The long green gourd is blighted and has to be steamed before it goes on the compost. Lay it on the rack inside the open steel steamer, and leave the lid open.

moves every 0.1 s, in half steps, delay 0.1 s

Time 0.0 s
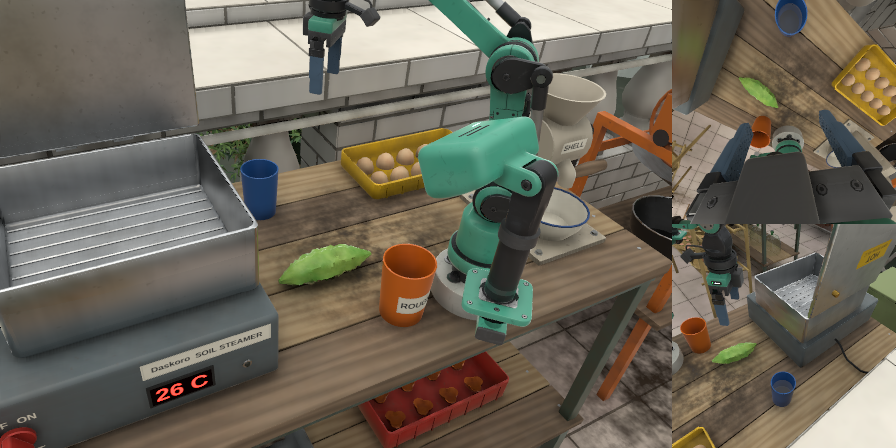C537 R502588458500600500530500595076

hold
R501508496500496500500
R503522490499490502500
R506542482499482504500
R509560472501476506500
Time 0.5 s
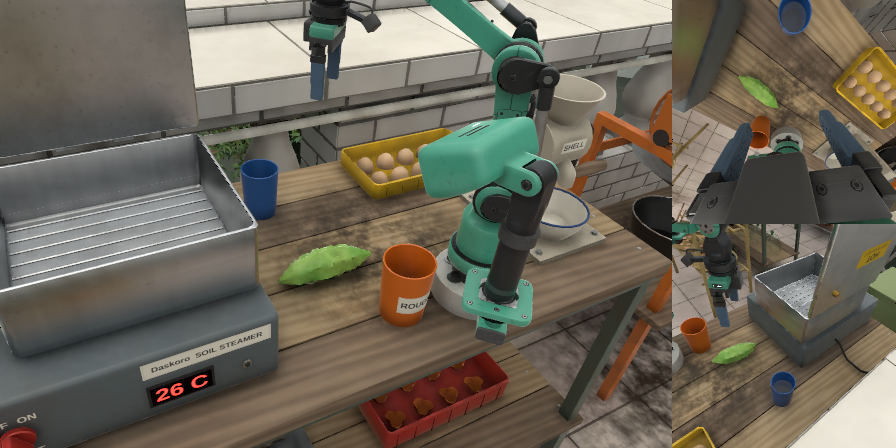C537 R503591457499600500526501597076

R510574465501470506500
R511580463500466507500
R512584461500464507500
R512582461500466507500
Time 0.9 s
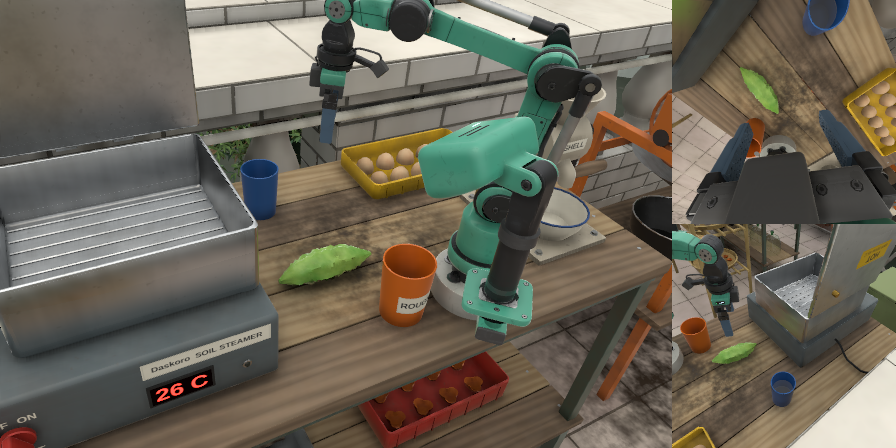C537 R505608449494600499501501600076

R511584460500464507500
R511586460500464507500
R512588461500466507500
R511590463498466506500
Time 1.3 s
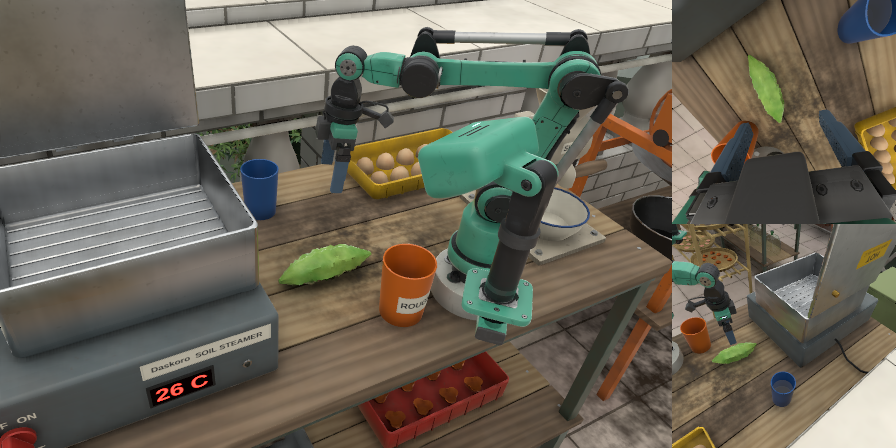C537 R508626441489599497477500597076

R507590465498468506500
R503586470499474504500
R501572478499484504500
R499550489499492502500
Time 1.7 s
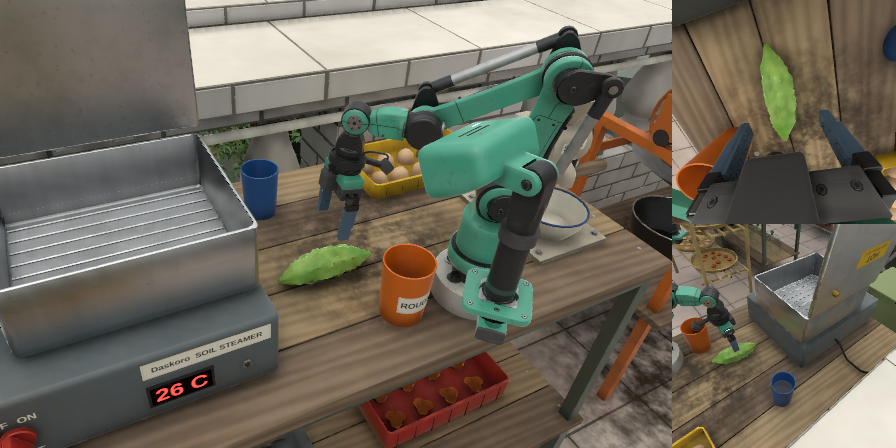C537 R509642435487599494460500592076

R499528494
hold
R500502500
hold
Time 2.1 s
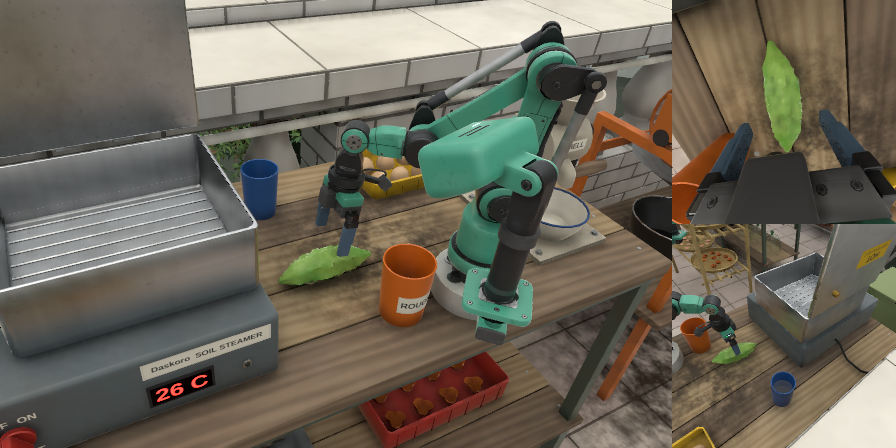C537 R509647434486599493458500591076

hold
R498510499502502501500
R497528498502504501497
R494546498500506500500
R491562495500508500500
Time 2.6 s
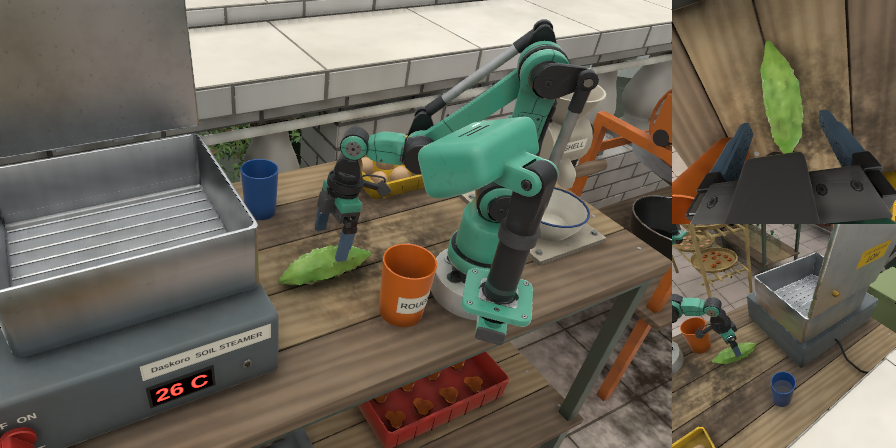C537 R508652434486599494460500592073

R491564495500506500497
R492554497
R494540498500500500497
R496530499
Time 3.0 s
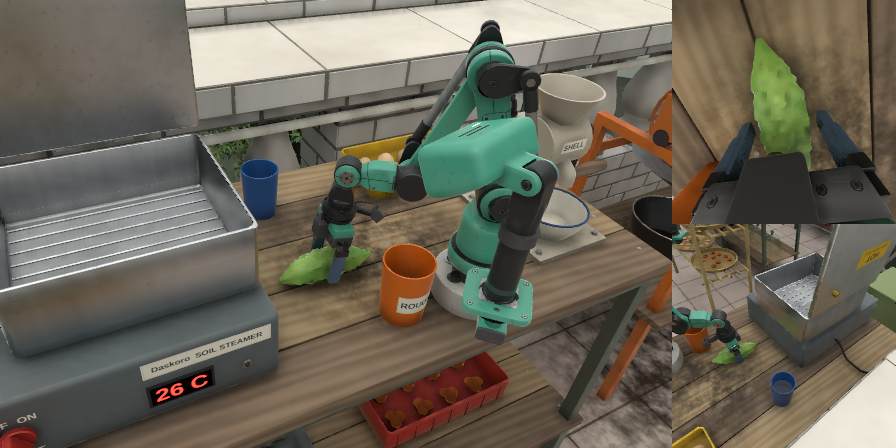C537 R506663433486599495463500593067

R498518499
hold
hold
R500500500500500500497
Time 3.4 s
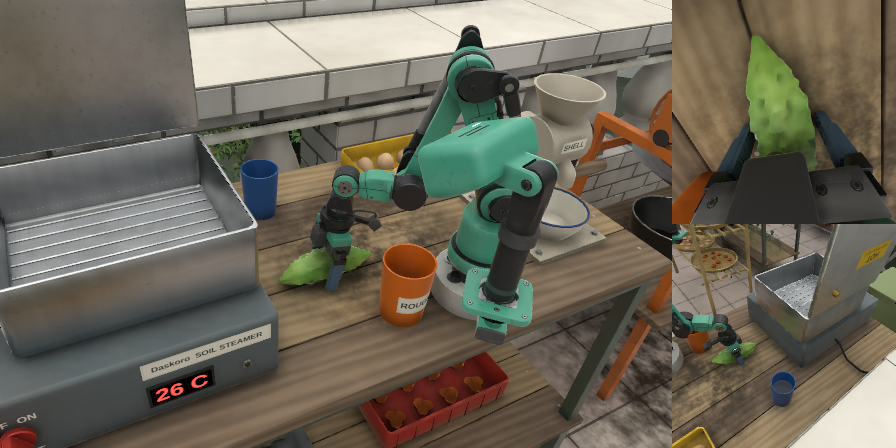C537 R506665433486599495463500593067

hold
R499500502500500500497
hold
R500500500500500500497
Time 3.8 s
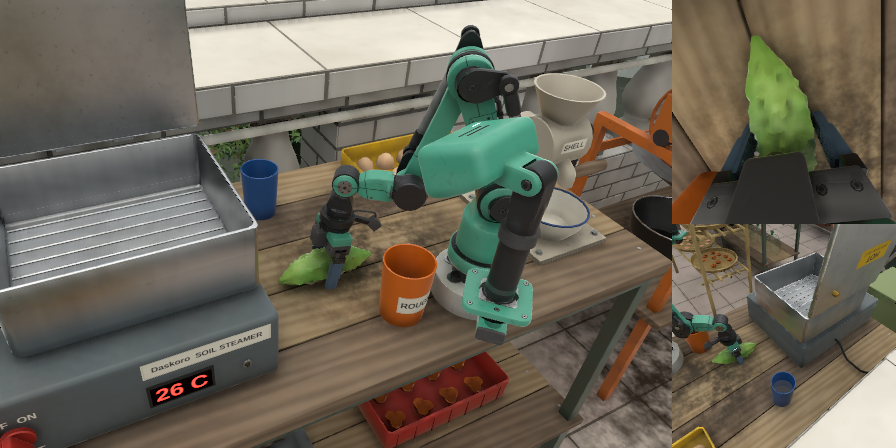C537 R506665433486599495463500593061

hold
R500500500500500500497
hold
R500500500500500500497
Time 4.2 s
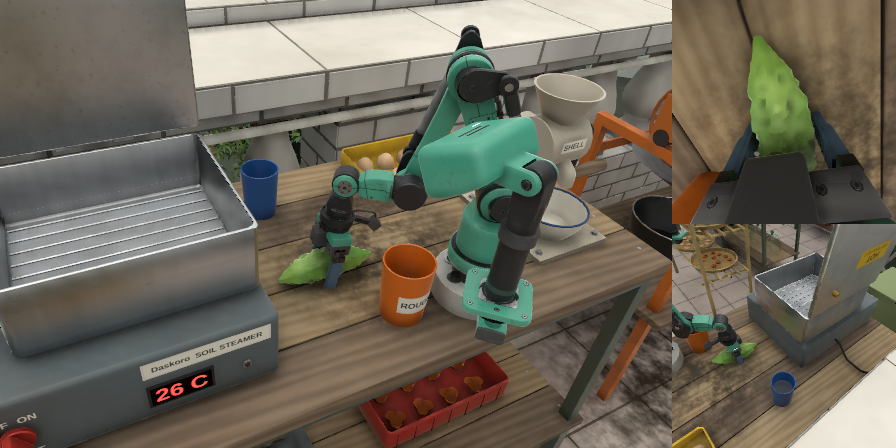C537 R506665433486599495463500593057

hold
hold
R498486499500500500497
R498468499499502502500
R497450498499504502500
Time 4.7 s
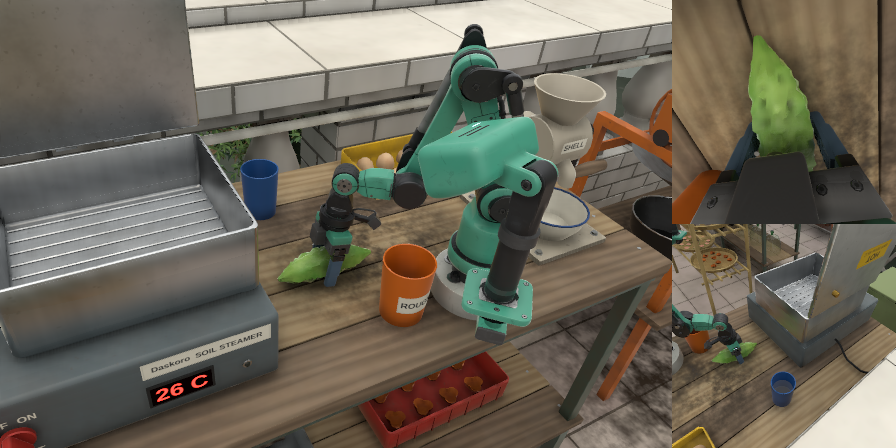C537 R506664433485599495463500593055

R496440499499506502500
R496444499499506502500
R496460499498506503500
R496478499
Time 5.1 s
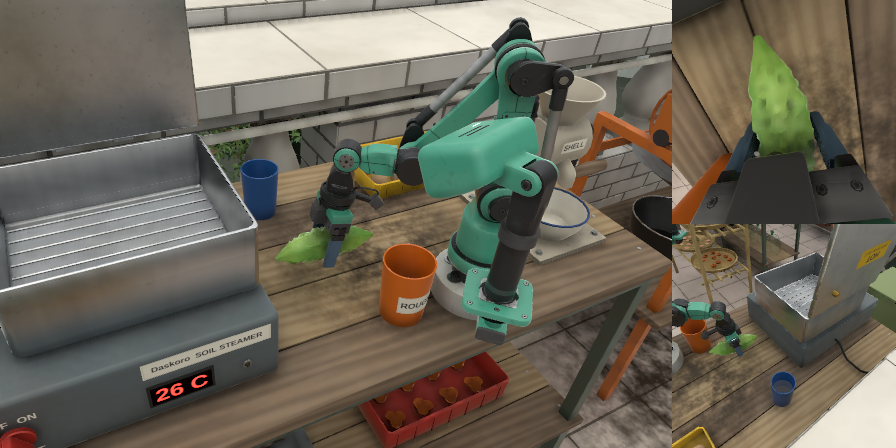C537 R505652433484598494467500594055

hold
hold
hold
R497480498499504502500
R492458497498508503500
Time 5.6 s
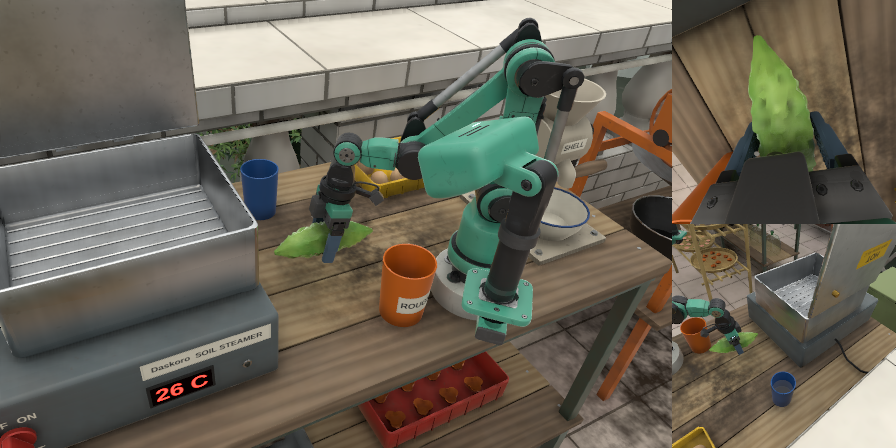C537 R505651433483598494468501595055

R486432495496514505500
R478412493495520506500
R471398488494526511500
R465394486493530512500
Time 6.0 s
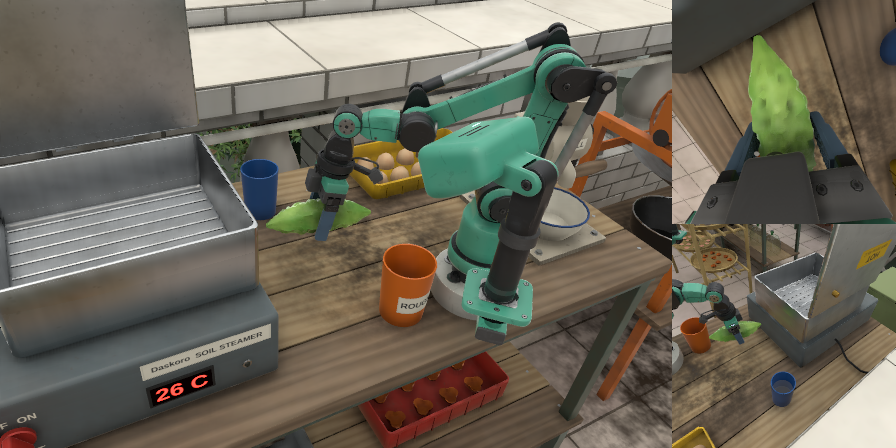C537 R500633431478597493481502598055

R458396483491530511500
R450402479493530510500
R440408474493532510500
R430420469493532510500
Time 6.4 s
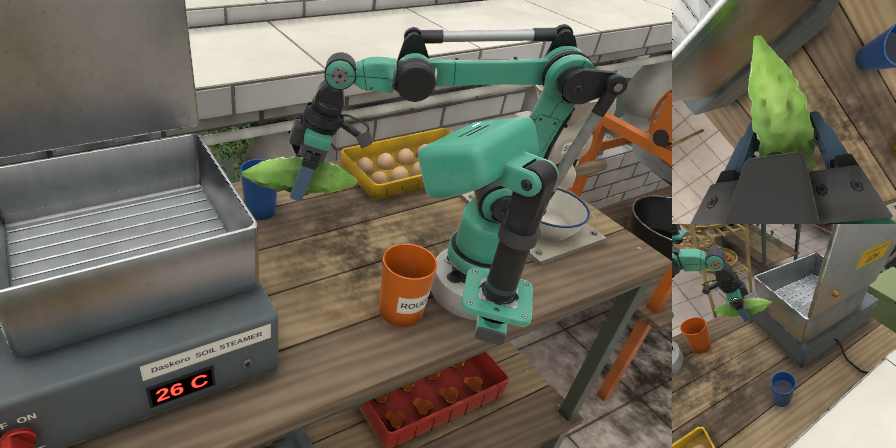C537 R491613427469595494503507600055

R418432462491530508500
R412444457491530508500
R407462456492530507500
R400474453492530507500
